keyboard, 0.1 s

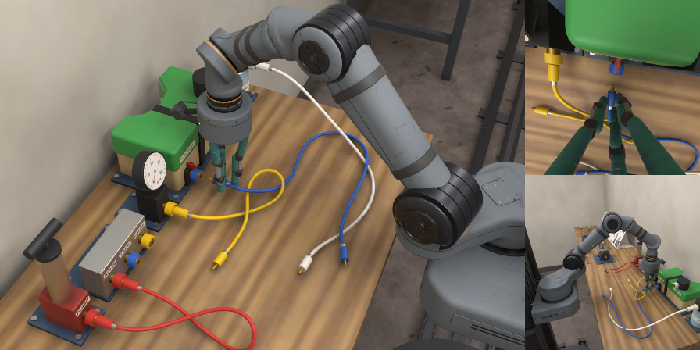R -62 946 920, -1 100 -2, -48 1 88, 20. Base. Camera 989, 1 71 70, 100 -1 0

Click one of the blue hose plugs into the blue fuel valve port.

> x8
